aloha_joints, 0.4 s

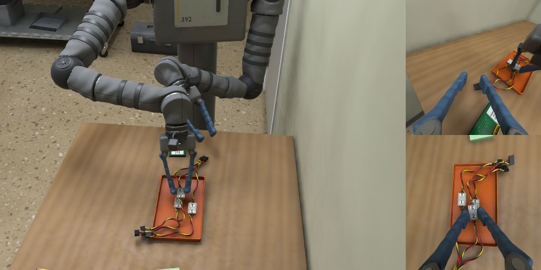R joints 64 34 -84 103 72 -93 -80, 586 -120 44, 42 0 -91, 0 -100 0, 23. L joints 14 -5 -72 109 20 -163 -33, 394 -19 82, 74 42 -53, 49 -87 1, 33. Camera 1490 -184 971, -77 11 -63, 13 99 1
[0.244, -0.094, -1.252, 1.898, 0.354, -2.845, -0.576, 0.26, 1.124, 0.587, -1.460, 1.793, 1.252, -1.630, -1.399, 0.18]

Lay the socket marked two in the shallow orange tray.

[0.244, -0.094, -1.252, 1.898, 0.354, -2.845, -0.576, 0.26, 1.123, 0.576, -1.469, 1.790, 1.281, -1.741, -1.167, 0.10]
